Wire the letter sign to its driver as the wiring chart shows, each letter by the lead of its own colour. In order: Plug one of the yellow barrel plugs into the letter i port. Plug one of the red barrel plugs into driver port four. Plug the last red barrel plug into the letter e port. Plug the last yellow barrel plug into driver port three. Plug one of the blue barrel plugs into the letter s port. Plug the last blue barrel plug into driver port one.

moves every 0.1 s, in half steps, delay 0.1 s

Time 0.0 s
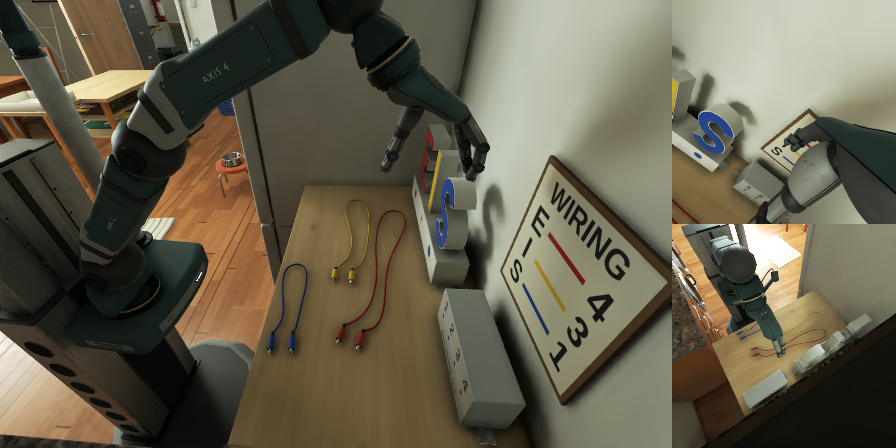C538 R531555351500600501599500486096t515488623i521606624m504606625e426549362

hold
Rm500498500
Ri498500500m500481499
Ri496500500m500456485
Ri495500500m501445462
Rm502460457
Ri498500500m502483470
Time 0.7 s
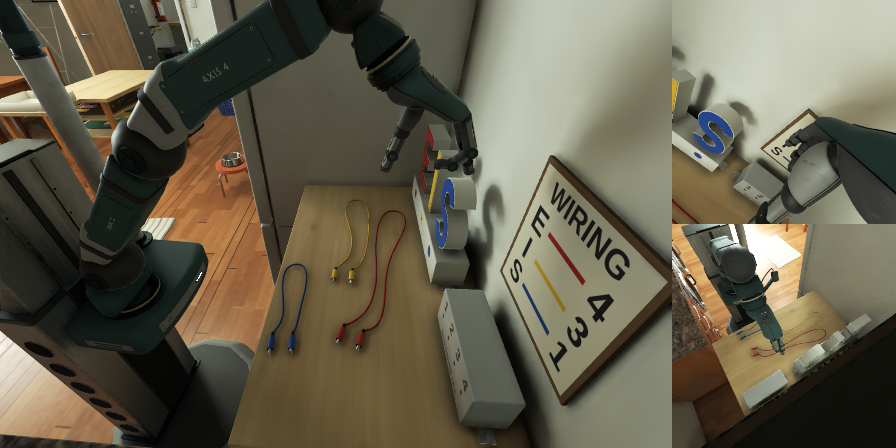C538 R531555351500600501599500486076t515488623i517605624m505552599e426549362

hold
Rm500499493
Rm500500495
hold
hold
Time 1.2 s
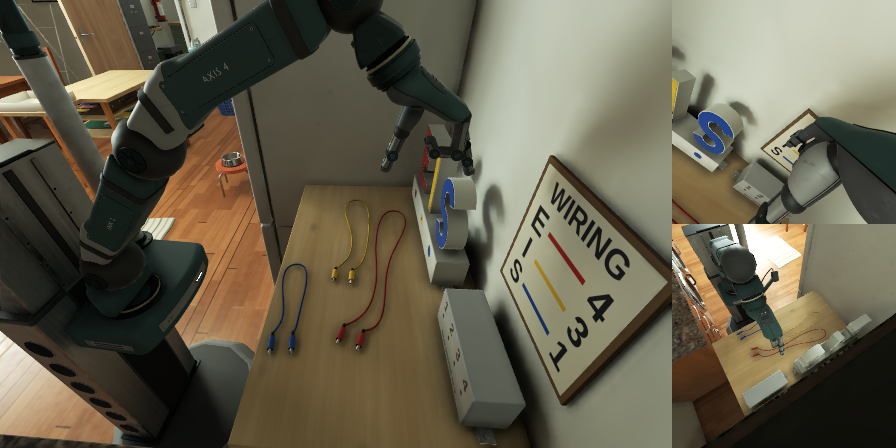C538 R531555351500600501599500486072t515488623i516605624m506544575e426549362

Re494490501
hold
Re488480501
R500502500e486476501
Re486474501
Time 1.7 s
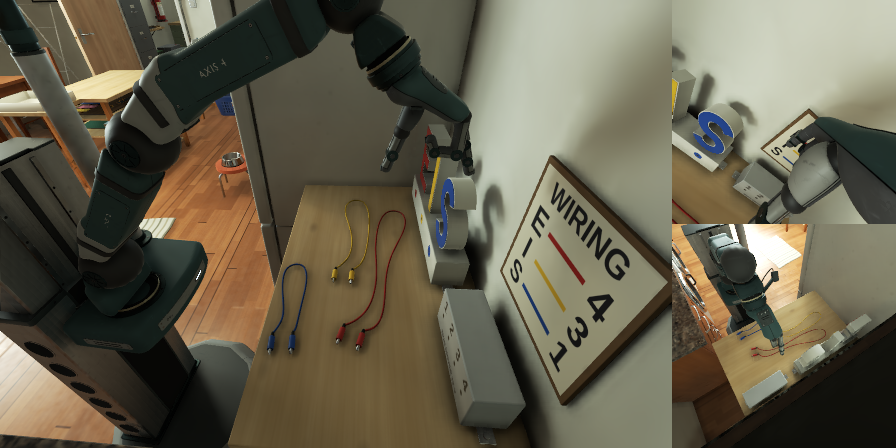C538 R531555351500600501599500486072t515488623i516605624m506544575e425547362

Re486474501
Re486470501
Re486468501
Re486468501
Re486466501
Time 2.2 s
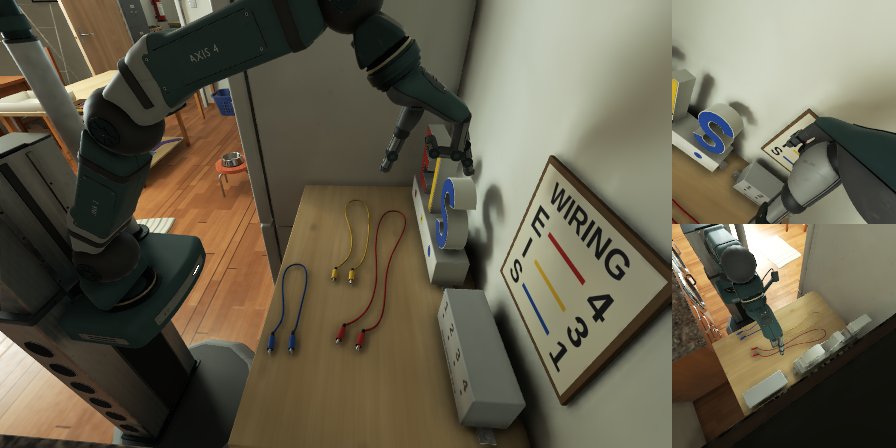C538 R531555351500600501599500486072t515488623i516605624m506544575e421539362

Re486464501
Re486462501
Re486460501
Re488458501
Re488458501
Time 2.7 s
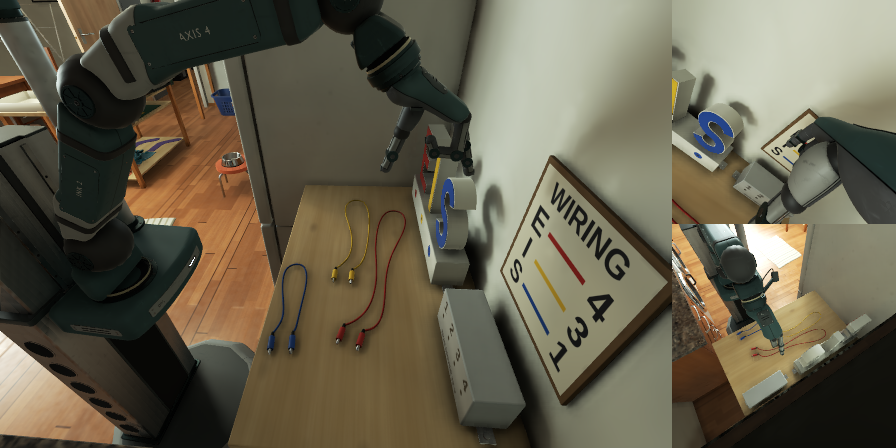C538 R531555351500600501599500486072t515488623i516605624m506544575e417529363

Re490458500
R500502500e490458502
Re492456502
Re492456502
Re494456501
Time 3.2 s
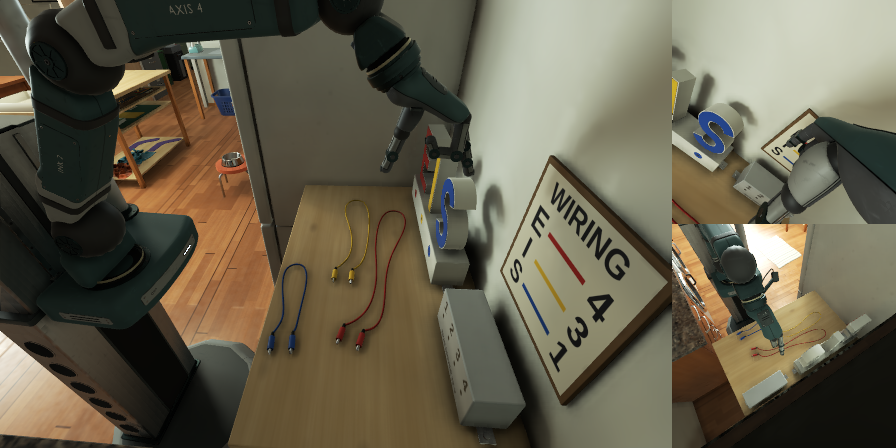C538 R531555351500600501599500486072t515488623i516606624m506544575e415517363

Re496456501
Re496456501
Re498458500
Re498460500
Re500460500
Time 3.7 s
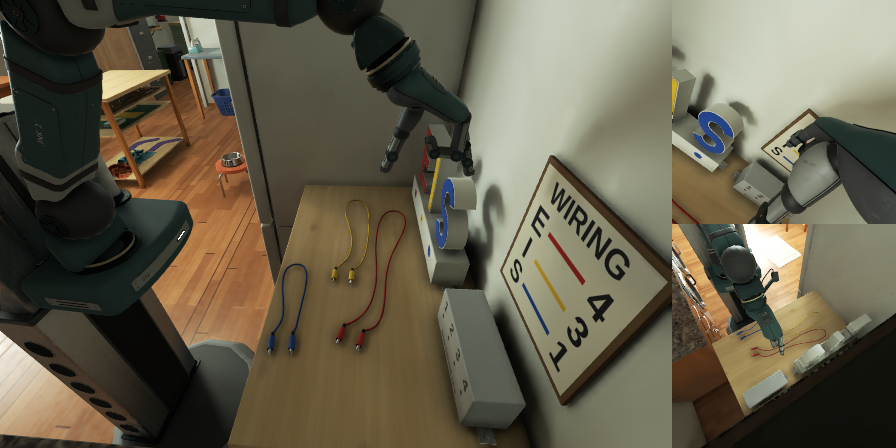C538 R531555351500600501599500486072t515488623i516606624m506544575e414505363

Re500460500
Re502460500
Re502460500
Re504460499
Re504460499
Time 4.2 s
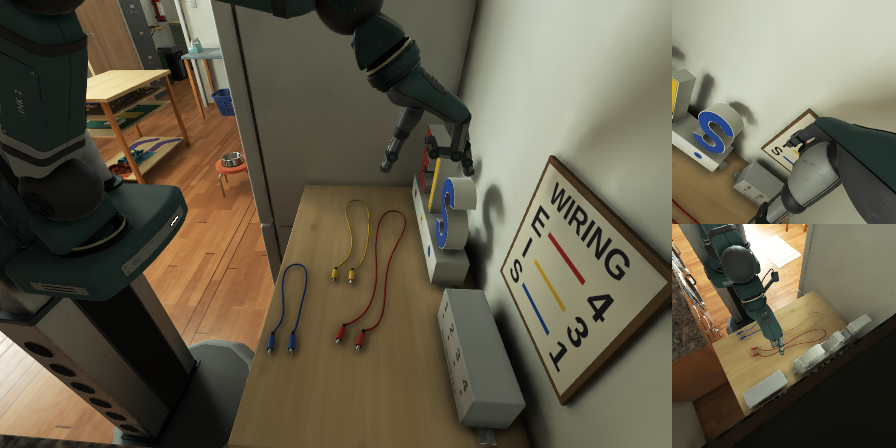C538 R531555351500600501599500486072t515488623i516606624m506544575e414494363

Re506462499
Re506464499
Re506464499
Re508464498
Re508464498
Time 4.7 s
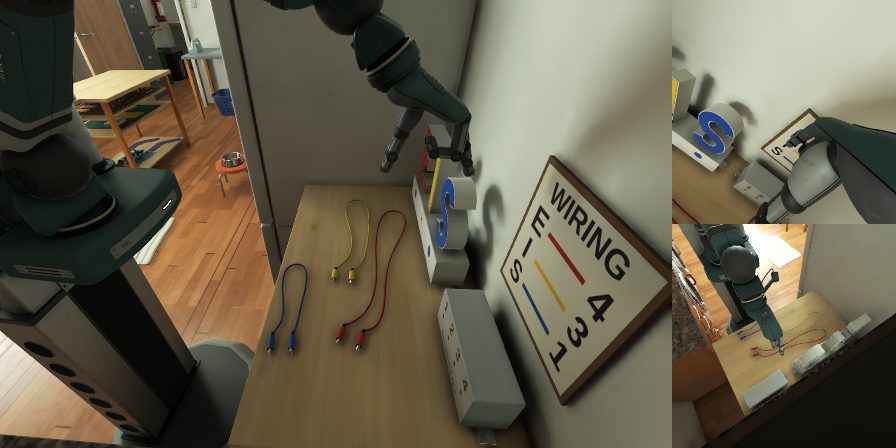C538 R531555351500600501599500486072t515488623i516606624m506544575e416484363

Re510464498
Re510464498
Re510464498
Re512466497
Re512466497
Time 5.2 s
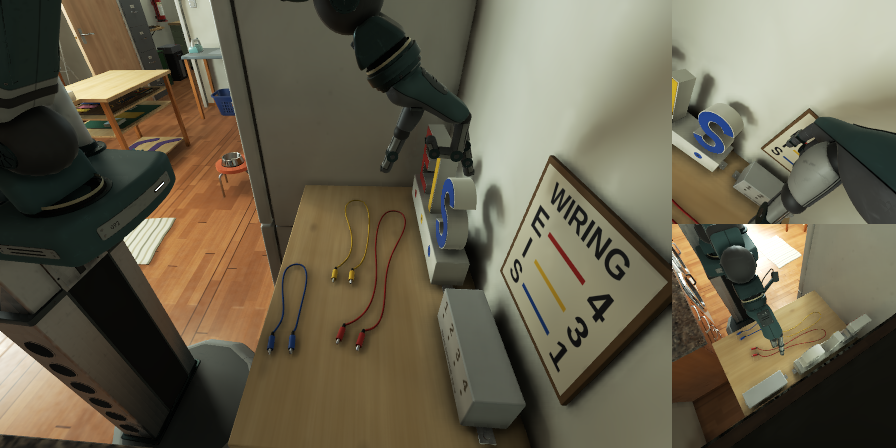C538 R531555351500600501599500486072t515488623i516606624m506544575e419474363

Re512466497
Re512466497
Re514468499
Re514468499
Re514468499
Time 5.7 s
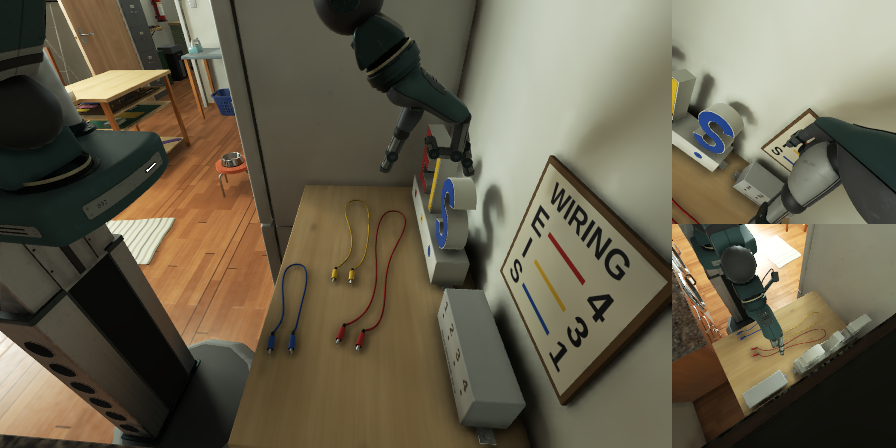C538 R531555351500600501599500486072t515488623i516606624m506544575e422465362

R500498500e514472497
Re512476497
Re510480498
Re510482498
Re510482498
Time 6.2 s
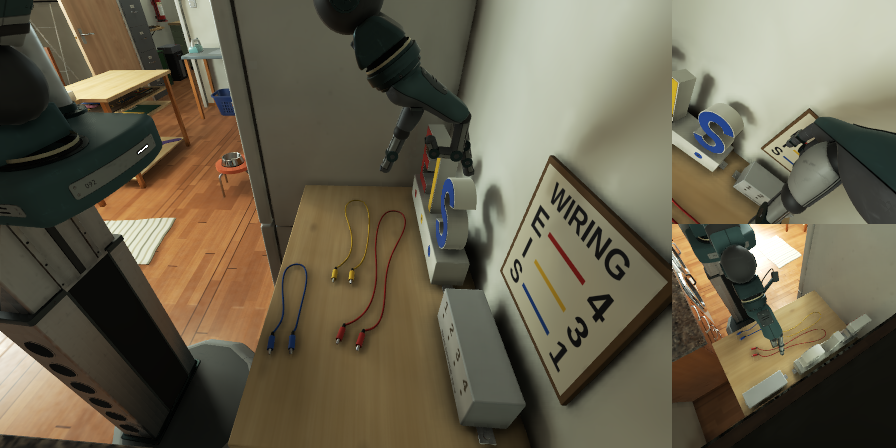C538 R531555351500600501599500486072t515488623i516606624m506544575e426458362

Re508484498
Re508486498
Re506488499
Re506488499
hold
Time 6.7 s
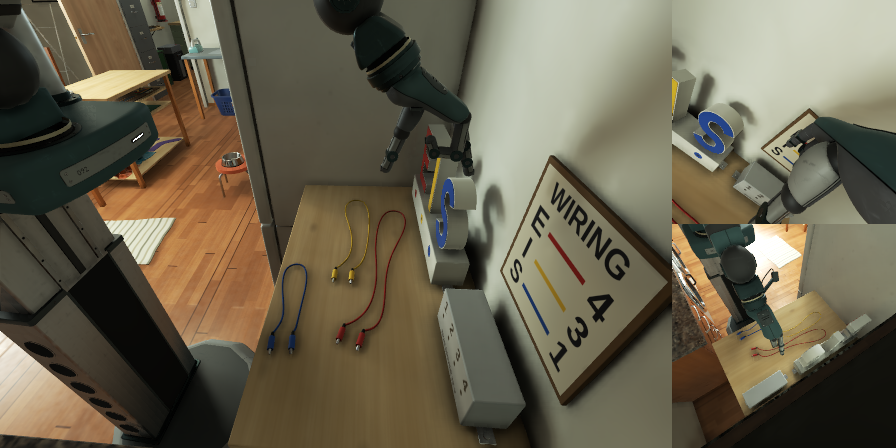C538 R531555351500600501599500486072t515488623i516606624m506544575e428454361

Re504492499
R498498499
hold
hold
hold
hold
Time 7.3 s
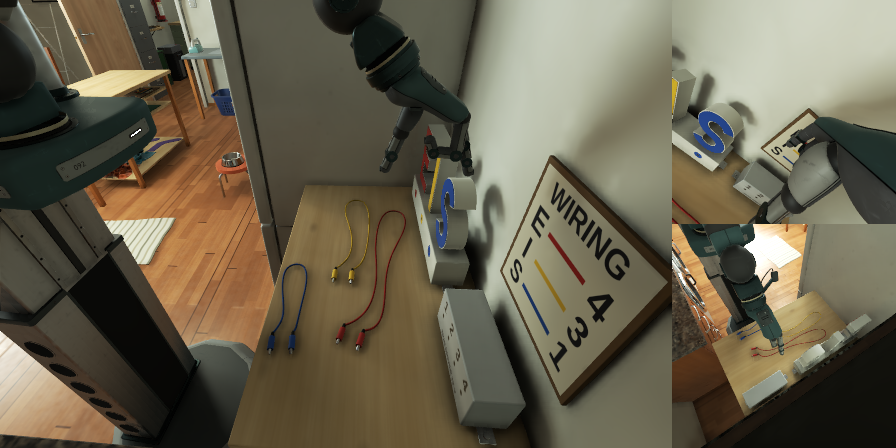C538 R530555351500600500599500486072t515488623i516606624m506544575e429452361

hold
R497500497 B502500501
R491500496 B504500503
R487500497500502500500 B507500506
R483498496 B509500508
R478498493500502500500 B511500510
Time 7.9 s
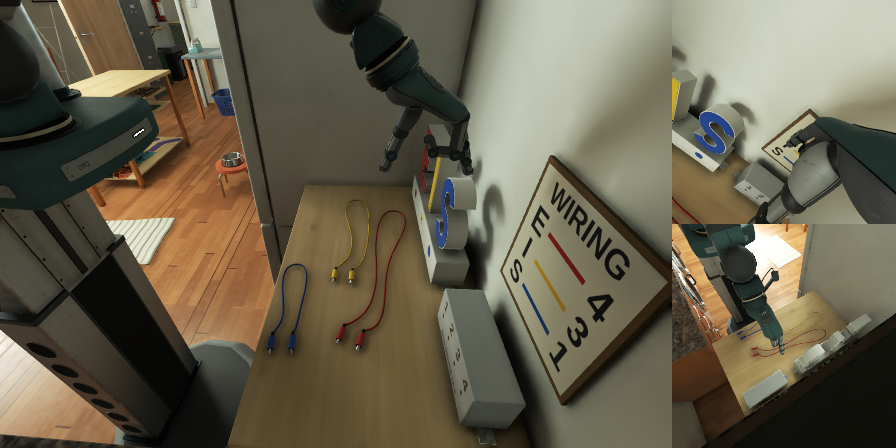C538 R530555352500600501599500486072t515488623i516606624m506544575e430451361

R473500488500502500500 B513500511
R470500484500504500500 B514500511
R470500482 B514500512
R468500480500504502500 B515500512
R468498479500504500500 B515500512
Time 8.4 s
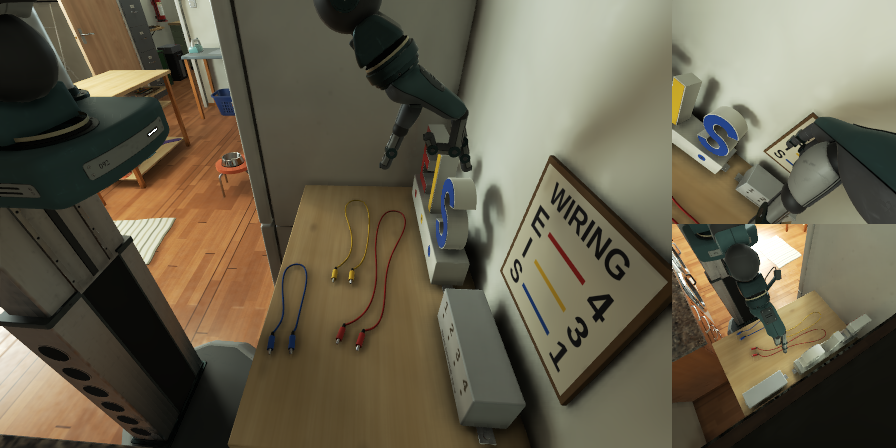C538 R531555354501600500599500487072t515488623i516606624m506544575e432448362

R472500478500504500500 B514500511
R474500478500504502500 B512500511
R474500478500504502500 B510500509
R481498479500504500500 B508500507
R485498482500504500500 B506500505
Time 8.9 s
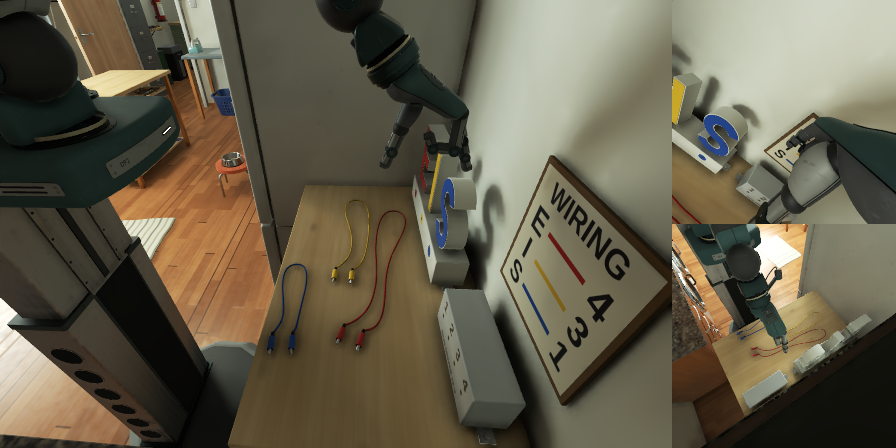C538 R531555354500600500599500487072t515488623i516606624m506544575e435445363

R492500485 B504500503
R496500486500502500500
R496500488
R497498492
R499498496500500500500
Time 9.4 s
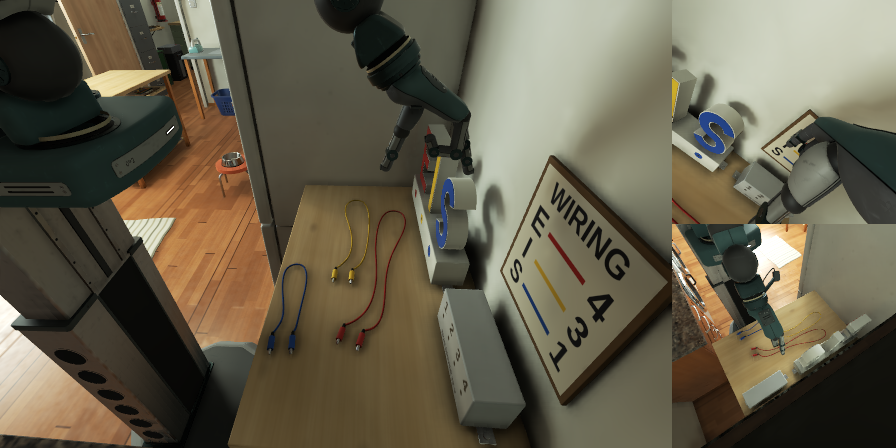C538 R531555352500600500599500486072t515488623i516606624m506544575e436444362

hold
hold
hold
R487526506t500509502i500491502
R474554514502500500500t500512501i500489501
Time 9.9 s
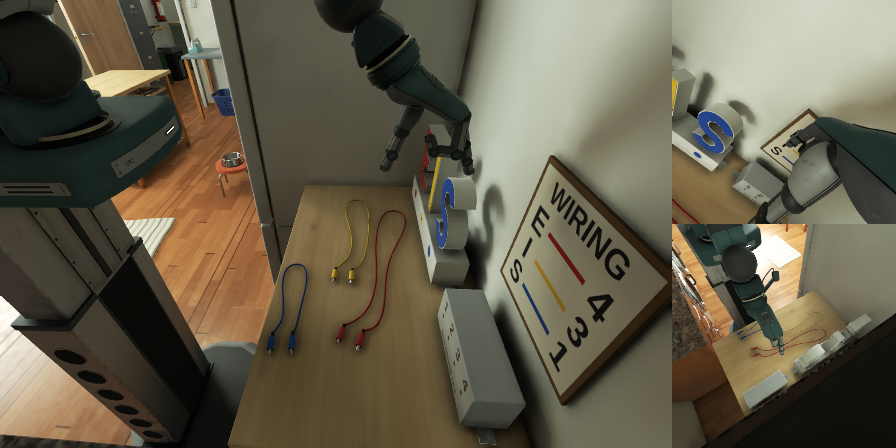C538 R530555352500600500599500485071t515488623i516605624m506544575e435444362

R468564516t500513501i500487500
R468562516502500500500t500510497i500489493
R466562517t500510492i500487485
R468564516502500500500t500512484i500488484
R468564516t501510485i501490489
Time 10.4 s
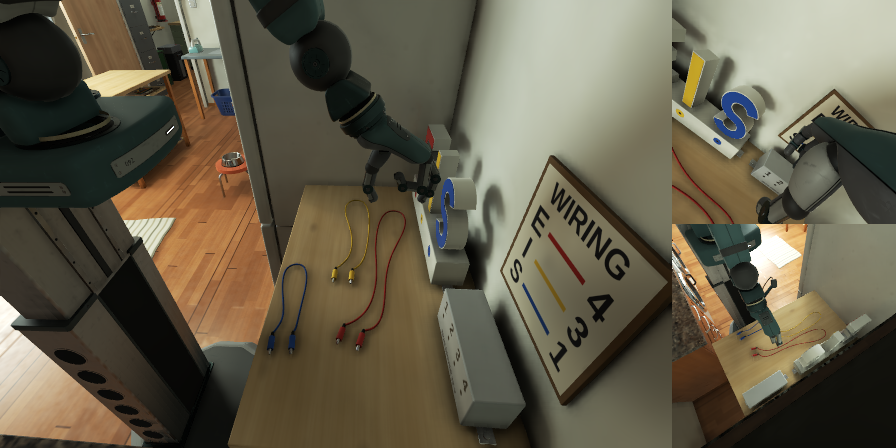C538 R522571355500600501599500485042t515506622i516584618m506544575e441448362

R468564516502500500500t501511490i501490496
R468562516t501511496i501493499
R468562516502500500500t501510498i501495500
R468564516t501507499i501495500
R468564516502500500500t500500499i501495498m500500499
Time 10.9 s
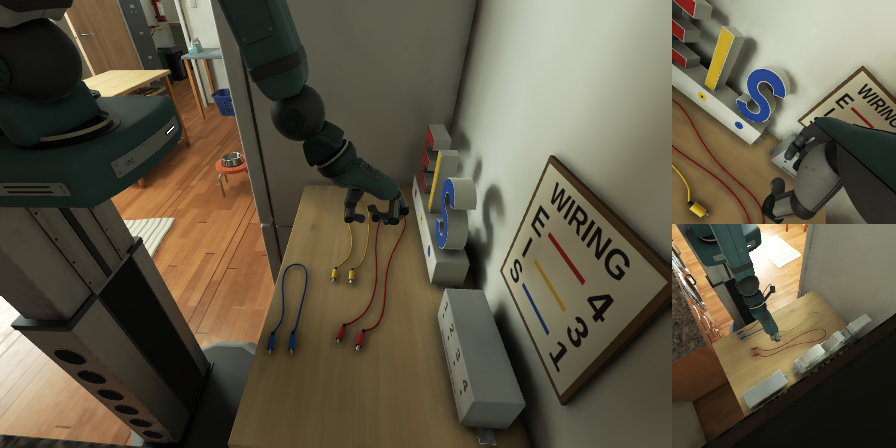C538 R513590360500600503599500485016t517525606i517569607m506544575e450455362

R468562516t500497500i500498500m500500499
R468562516502498500500t500500501m500499500
R468562516t500503500m500500501
R468562516t500506498i501494498m500500499
R468564516502500500500t501513495i502486494m500500497
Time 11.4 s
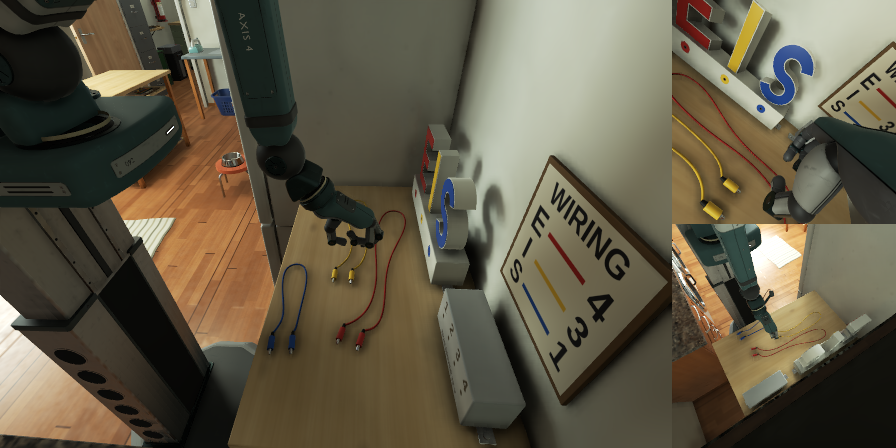C538 R504607365500600505599500486013t517527606i518566607m506543574e461466363

R468564516502500500500t500500501i500501501m500500501
R468562516502498500500m500500502
R468560516
R472556514
R475550511502500500500t500499500
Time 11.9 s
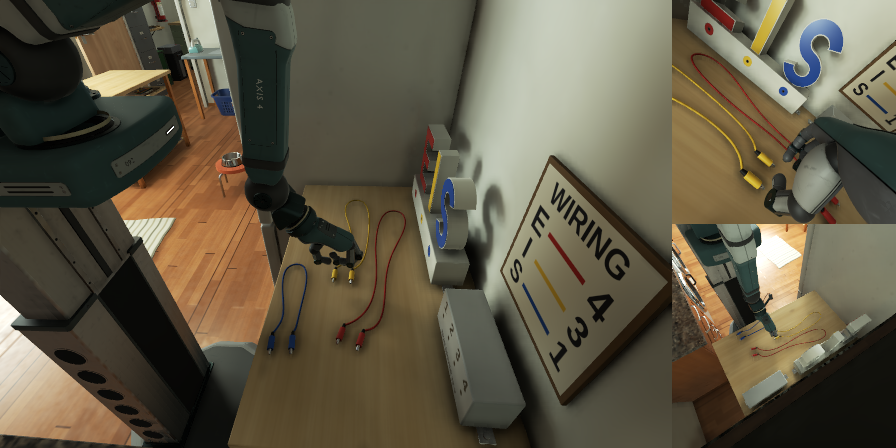C538 R495624369500600506599500488011t517529607i518565608m506543575e471482365

R485530508
hold
hold
hold
R505512507500498500500
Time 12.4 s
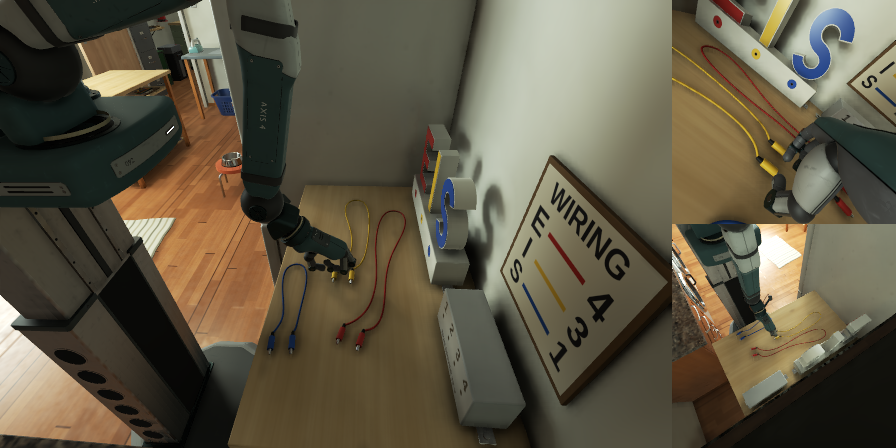C538 R492630370501600507599500488011t517528607i518566608m506543575e474490366

R510524513
R510526513500498500500
R507522511500498500500
R505518505
R500516502
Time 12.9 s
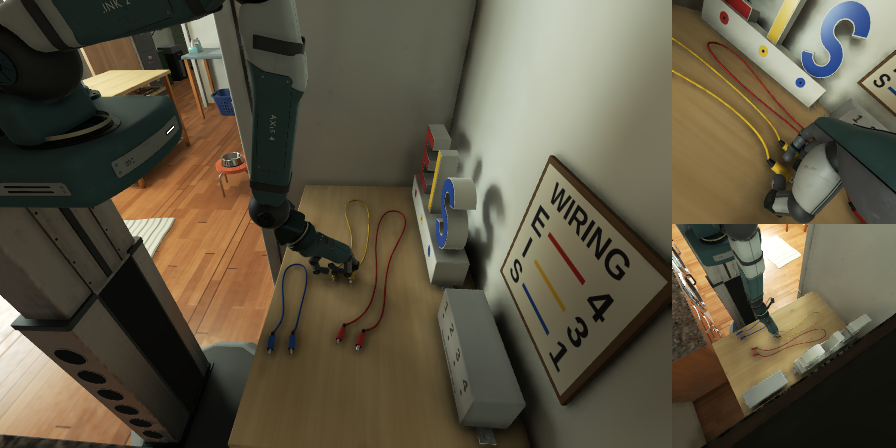C538 R494635373501600508599500490011t517528607i518566608m506543575e475495368

R498512500500500500500
Ri499502501
R502510500
hold
hold
